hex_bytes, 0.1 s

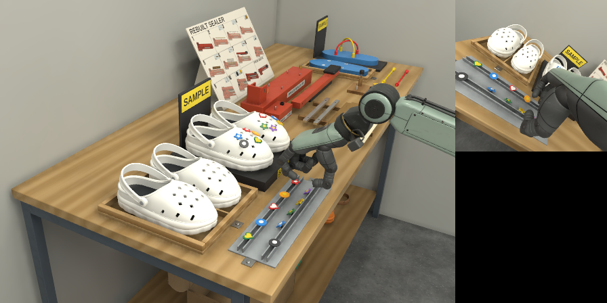R 193 600 971, -4 100 2, -87 -4 49, 21, tips 22 28 129, 23 84 130, 8 53 89, -13 48 80. Base. Camera 644, 1 47 88, 100 -2 0

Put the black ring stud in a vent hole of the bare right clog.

8C67EE7EE800800800D11800800800800800800800800800800800800800800800
